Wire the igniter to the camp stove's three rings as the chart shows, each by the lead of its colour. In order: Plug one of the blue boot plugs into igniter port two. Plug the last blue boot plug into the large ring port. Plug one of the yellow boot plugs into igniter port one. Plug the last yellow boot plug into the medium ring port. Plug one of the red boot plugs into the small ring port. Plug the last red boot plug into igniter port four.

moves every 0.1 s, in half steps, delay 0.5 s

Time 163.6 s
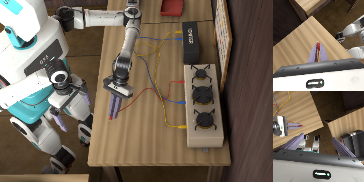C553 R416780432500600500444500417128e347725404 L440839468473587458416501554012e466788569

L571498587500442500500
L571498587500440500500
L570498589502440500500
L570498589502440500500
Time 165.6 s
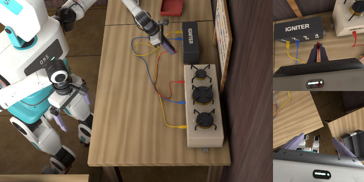C553 R416780432500600500444500417128e347726404 L513841560550587498496500400013e437773622

hold
hold
hold
L510498499
L518496500
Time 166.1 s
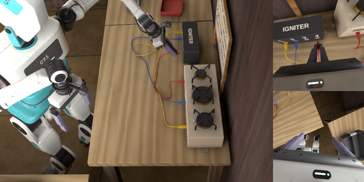C553 R416780432500600500444500417128e347726404 L516845560550587498497500400013e438774621

L518498500
L514500499500500498500
L514500499
L514500499
L518496500500500498500
L524494500501500494500
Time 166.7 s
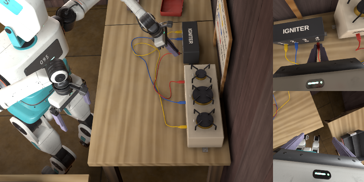C553 R416780432500600500444500417128e347726404 L518845560550587498497500400013e439775620

L534492501501500490500
L536490501499500488500
L538490503
hold
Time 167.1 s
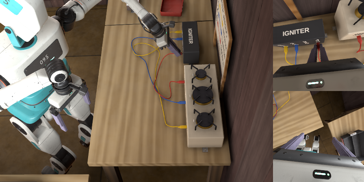C553 R415780432500600500444500417128e347726404 L520845560550587498496500400013e440776619

hold
L522492502499500492500
L508496501500500496500
L500498500500500498500
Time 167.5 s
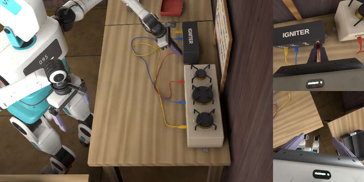C553 R415779432501600500444500417128e347726404 L522845560550587498496500400013e441776618

L494498499
L494498499
hold
hold
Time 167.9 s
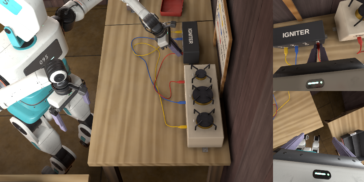C553 R415779432500600500444500417128e347726404 L522845560550587498496500400012e441776618

L492498499500500502520
hold
hold
hold
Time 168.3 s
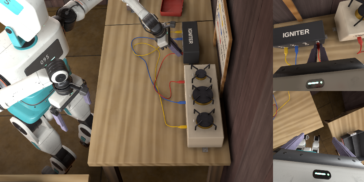C553 R416780432500600500443500417128e347726404 L522845560551586498496500400012e441776619

L496498502
hold
hold
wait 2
L490486499
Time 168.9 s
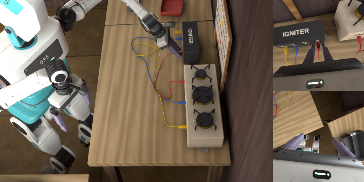C553 R415780432500600500444500417128e347726404 L521845560550586498496500400032e441776619

L480468500
L468450501
L458438500
L452432502
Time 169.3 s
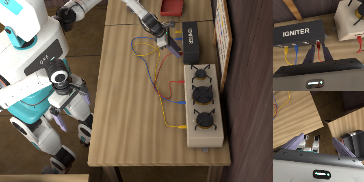C553 R415780432500600500444500417128e347726404 L521845560550587498496500400032e441776619

L447430503
L445434503
L448438501
L460452500
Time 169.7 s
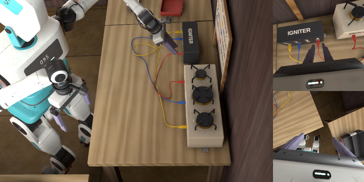C553 R416780432500600500444500417128e347726404 L515836560550586498496500400032e438774621

L472468501
L486484501
hold
L500500500
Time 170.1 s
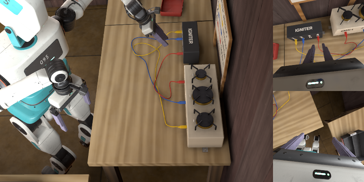C553 R415780432500600500444500417128e347726404 L503821560550586498496500400032e432770625

hold
hold
hold
hold
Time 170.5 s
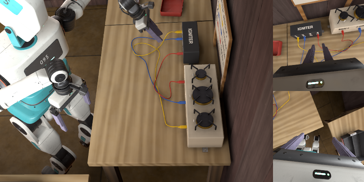C553 R416780432500600500444500417128e347726404 L498815560550586498496500400032e429769627

hold
hold
hold
hold
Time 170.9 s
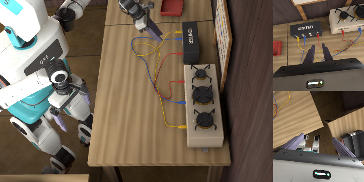C553 R416780432500600500444500417128e347726404 L498815560550587498496500400032e429769627

hold
hold
hold
hold
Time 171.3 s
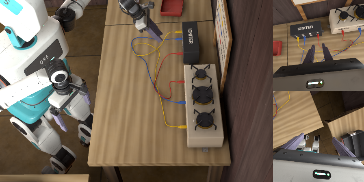C553 R416780432500600500444500417128e347726404 L498815560550587498496500400032e429769627

done
